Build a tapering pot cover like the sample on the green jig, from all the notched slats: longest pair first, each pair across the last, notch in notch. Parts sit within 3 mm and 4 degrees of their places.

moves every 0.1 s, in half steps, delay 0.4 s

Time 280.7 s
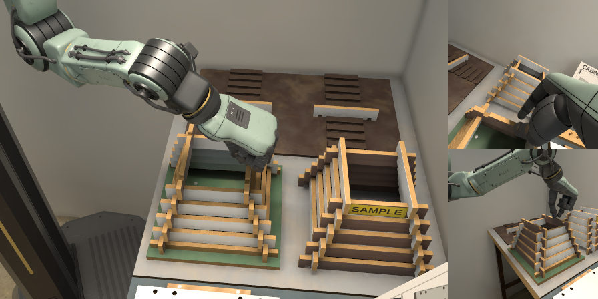C546 R509650397504599515599499483000t519542648i522569650m508554576r487552568e413620441

R581522600477446495500m499501505r500499505
R578524597478444491500m499500503
R575524594478442489500m500500503r500500502
R571524592479442487500
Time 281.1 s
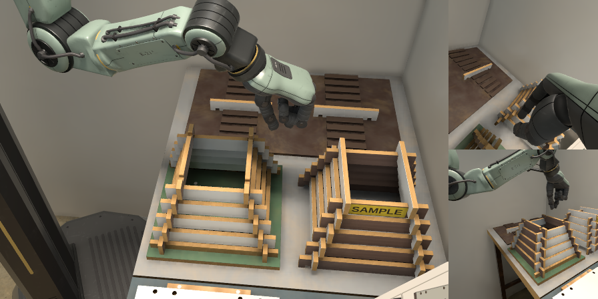C546 R527649417500600499598500518001t519541649i521571650m508552585r487549576e423619440

R571524592480442483500m500500502
R571530592483442480500
R571536592486444479500
R565550586488448479500
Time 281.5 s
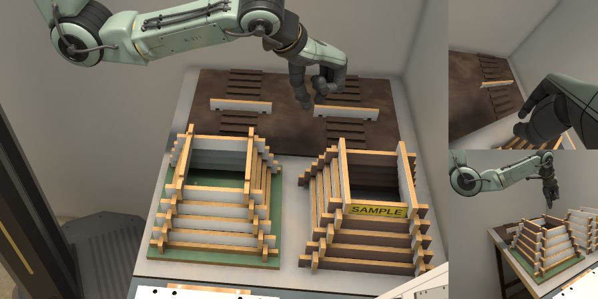C546 R544654438511598483581501558002t519541649i521571650m508552588r487548580e434616442

R558562575492452480500
R543574556495460484500
R528580536497470484500
R516576522498476487500
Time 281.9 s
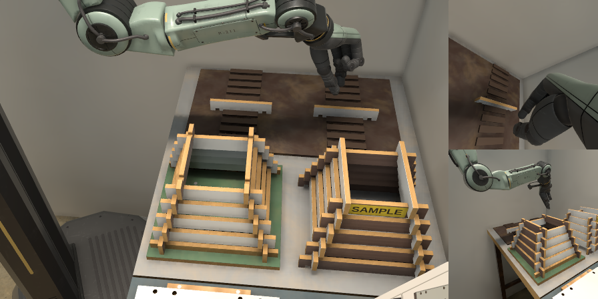C546 R560662458532592480550501587002t519541649i521571650m508552589r487549580e445613445

R508562509499484491500
R502542501501492496500
R499520497
R499504497501500498500
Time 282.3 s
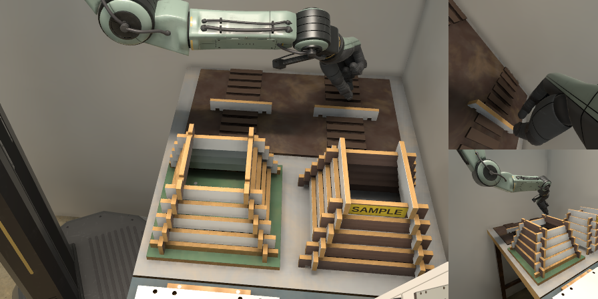C546 R568679469546588486527501596002t519541649i521571650m508552590r487549580e454608447

hold
hold
R501512498
R499524497
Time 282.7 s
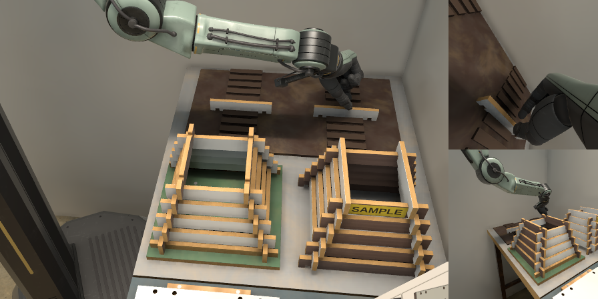C546 R568684469548587488523500597002t519541649i521571650m508552590r487549580e456607446

R498526499
R500522500
R500514500
hold
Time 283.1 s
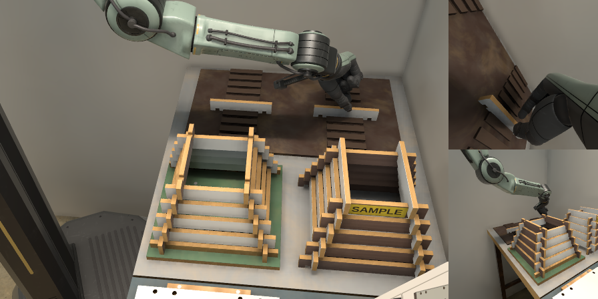C546 R568686469549587488523500597002t519541649i521571650m508552590r487549580e456607446

hold
hold
Rt500503499i500499500
R500502500t500506499i500496500
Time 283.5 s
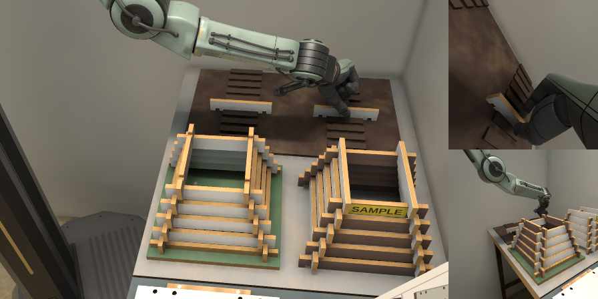C546 R568690468549587488523500597002t519541649i521571650m508552590r487549580e458606446

Rt500506500
R500496500500498500500t500501500i500499500
R500476500t501502499i501496499m500500499
R500452500t501506497i501492497m500500497r500500497
R496428499t502509497i502490497m500500496r500500496
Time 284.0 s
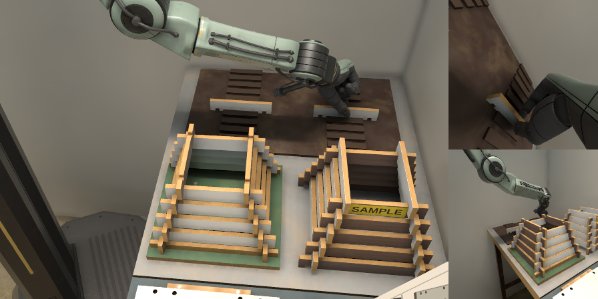C546 R568690468549587488523500597000t519544649i521569651m508552590r487549580e458606446

R493410496t501509497m500500496
R482408486502500501500t501509497m500500496r500500497
R468412477m500500496r500500497
R451422463502498501500i501491497m500500496r500500497
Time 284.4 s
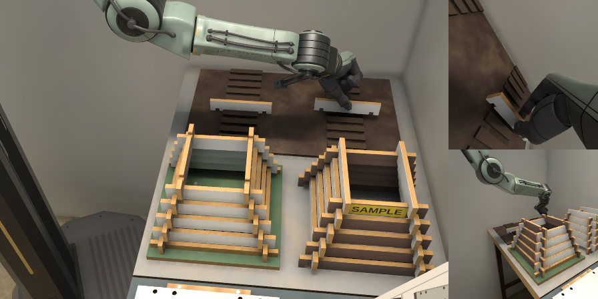C546 R568680468549587489522500597000t519544648i522568650m508553587r487549577e454608446

R434434449504498501500m500500496r500501497
R420450443504498501500m500500496r500501497
R411464438502498501500
R410476435504498501500m500501497r500501497
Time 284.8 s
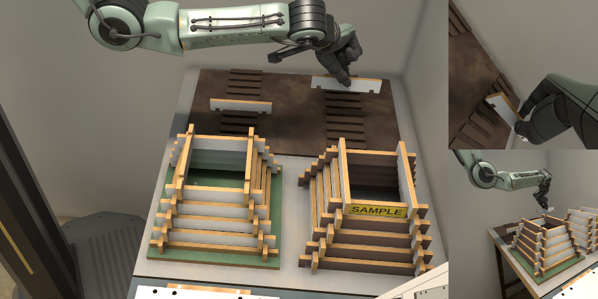C546 R561660463549586490522499598000t519545648i522568650m508553582r487549573e445613444

R410482433
R408484433502498501500
R408484433504498501500r500501498
R408484433503498503500
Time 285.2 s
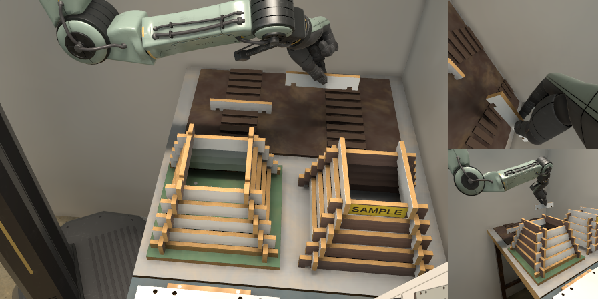C546 R542651450550586494520496598000t519545648i522568650m508553578r487550570e430618442

R408484433501498503500
R408486433502498501500
R408486433501498503500
R410488435501498503500
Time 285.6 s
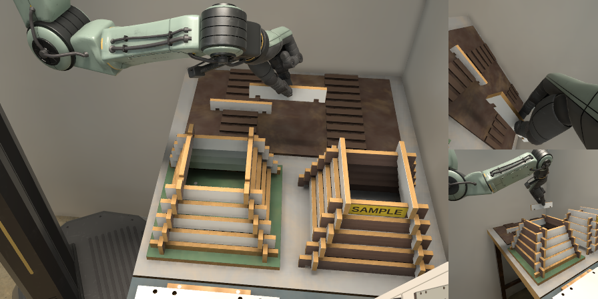C546 R521647435550586496519493598000t519545648i522568650m508554576r487551567e417620442

R415492439
R437506454501500503500
R468522475
R490522491
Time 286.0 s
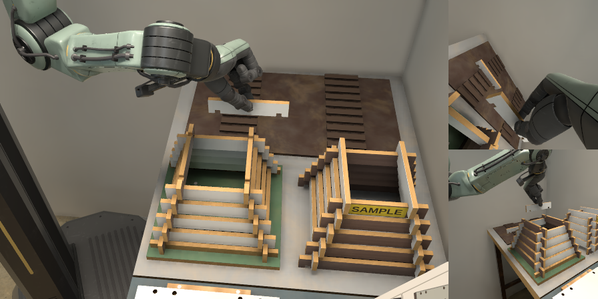C546 R501643420551586499517491598000t519545648i522568650m508554576r487551567e410620443

R499510497
R500502500
R500500500499500502500
hold
